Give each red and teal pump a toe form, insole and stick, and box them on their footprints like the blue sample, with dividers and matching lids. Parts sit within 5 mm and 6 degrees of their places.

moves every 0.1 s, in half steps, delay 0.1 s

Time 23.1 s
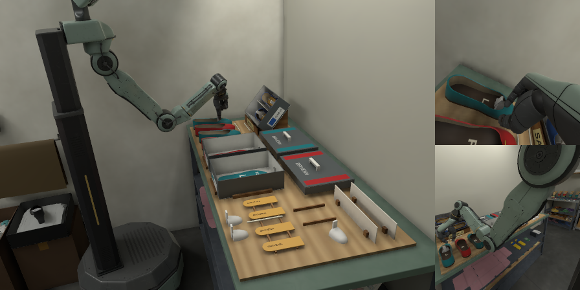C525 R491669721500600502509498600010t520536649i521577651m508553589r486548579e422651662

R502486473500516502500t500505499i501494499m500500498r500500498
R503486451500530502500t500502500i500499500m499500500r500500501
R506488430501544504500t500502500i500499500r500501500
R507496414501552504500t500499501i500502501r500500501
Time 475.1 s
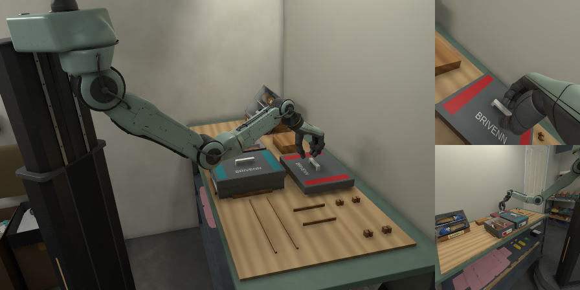C525 R583663564503600502596496529026t519534648i530579650m508578650r487549580e481623504

R527528502499518496500
R510516500
hold
hold
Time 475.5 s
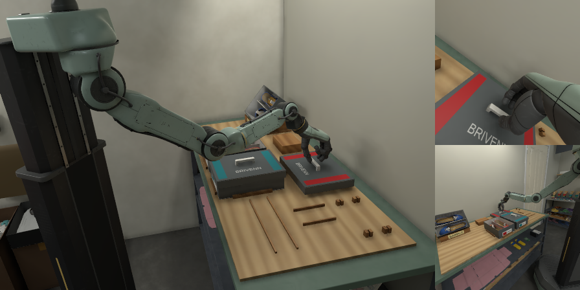C525 R588667565505600501598495518026t519534648i530579650m508578650r487549580e484618508

R498502500500500500500
hold
R500506500
R500514500
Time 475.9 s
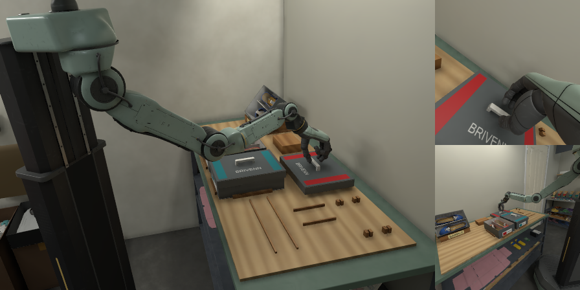C525 R588668565505600501598495518026t519534648i530579650m508578650r487549580e484618508

R500520500498500502500
R500520500
R500512500
hold
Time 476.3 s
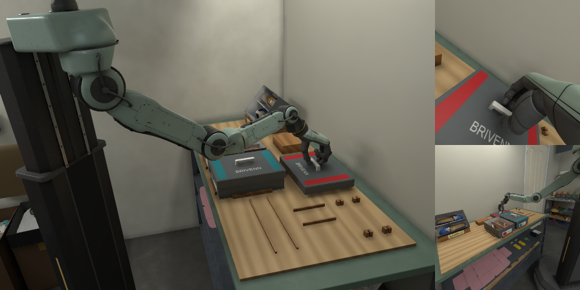C525 R588671565504600500598496518026t519534648i530579650m508578650r487549580e485617508

hold
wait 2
Rt500503500i500496500m501497500
Rt500504500i500495500m501495500
Rt500504500i500495500m500495500
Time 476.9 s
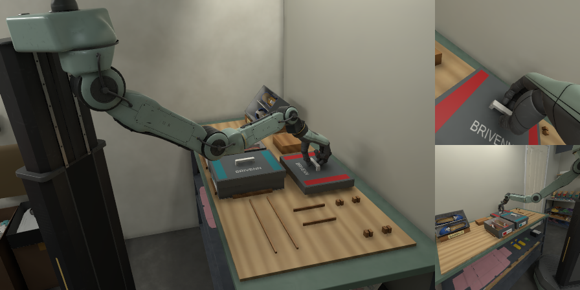C525 R588672565504600500598496518025t519534648i530578650m508578650r487549580e485617508

Rt500504500i500494500m500495500
Rt500504500i500495500m500495500
Rt500504500i500494500m500495500
Rt500499500m500498500
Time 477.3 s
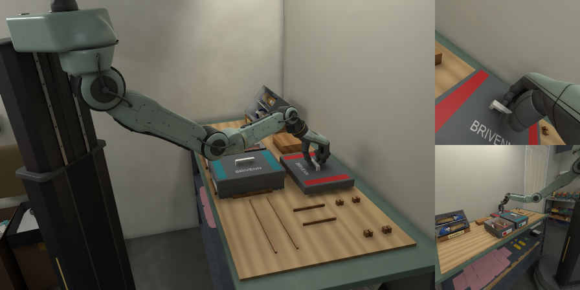C525 R588672565504600500598496518012t519539649i531570650m508570650r487549580e485617508

Rt501506498i499497498m500497498r500500499
Rt501514495i499495497m499495497r500500496
Rt502520493i499492496m499493496
Rt502518494r500500496
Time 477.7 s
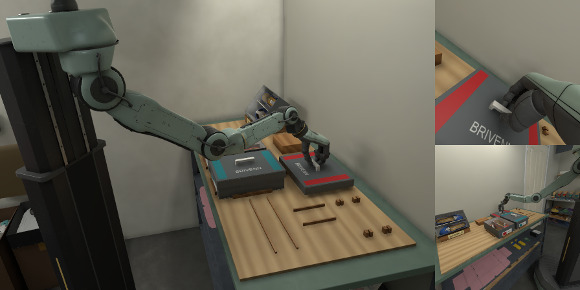C525 R588672565504600500598496518010t520541648i531569650m508569649r487549577e485617508

Ri498491497m500492497r500500497
Rr500500497
Rr500501497
hold
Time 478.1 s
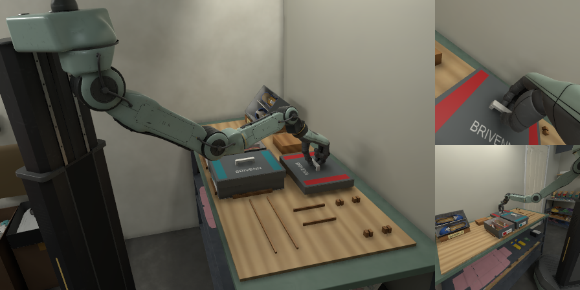C525 R588672565504600500598496518009t520541648i530569650m509569649r487549573e485617508

R500490500r500501497
R500476500
R496450503500498500500r500501497
R490424503500496500500
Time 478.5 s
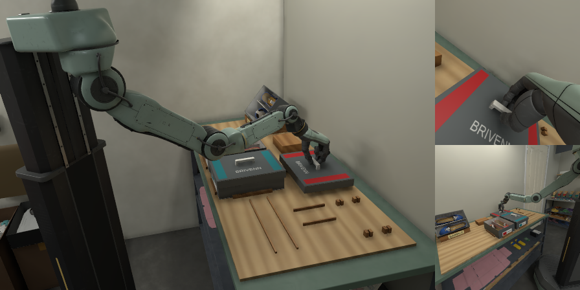C525 R588668565504600500598496518009t520541648i530569650m509569650r487550570e485617508

R479412511500490500500
R463416522500480500500r500501499
R445436535500470500500
R430462545498462502500
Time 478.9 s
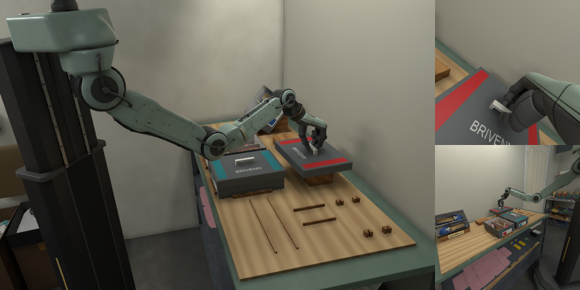C525 R582650569505600501596495529009t520541648i530569650m509569650r487551568e482619509

R421484551498456502500
R415494553500452502500
R413500554500452502500
R411502554500452502500
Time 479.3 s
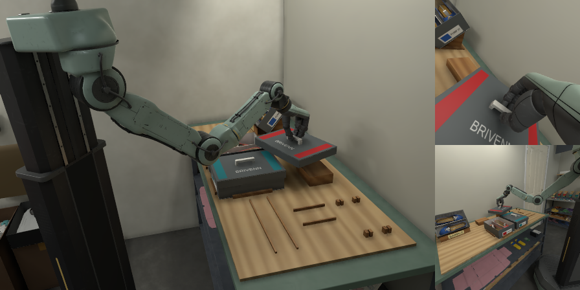C525 R565647580504600502581496558009t520541648i530569650m509569650r487552567e476624510

R411502556500452502500
R413502556500452502500
R413500556500452502500
R411500556500452502500
